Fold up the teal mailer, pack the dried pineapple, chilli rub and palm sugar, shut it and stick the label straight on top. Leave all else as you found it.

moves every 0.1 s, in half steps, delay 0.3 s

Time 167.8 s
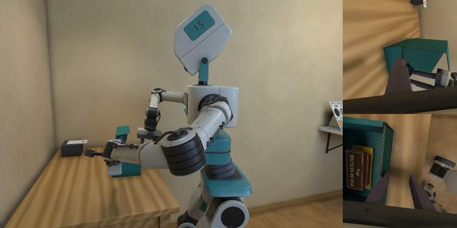C509 R466611516487599498596513523047e478524590 L442593464479547586488412546000e510541357

R494400498501500496500
R486402497502500494500
R481402495502500494500
R474402495503500492500e503452486
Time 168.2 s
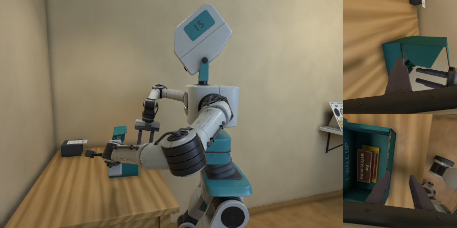C509 R464593515488599498596512523047e480515591 L442593464479547586489412546000e510541357

R469406493502500490500e500454477
R454418487502500490500
R438434484504500489500
R420464481505500487500 L498500499
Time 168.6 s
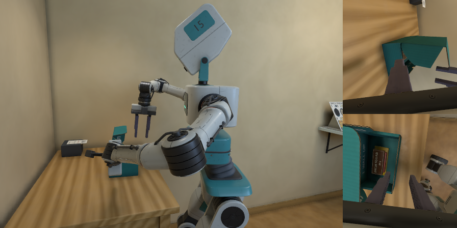C509 R460572514493600499597507523047e480505588 L442593464479547586489412546000e510541357

R406488478503500486500
R401502479503500486500
R406506478504500489500
R439506486
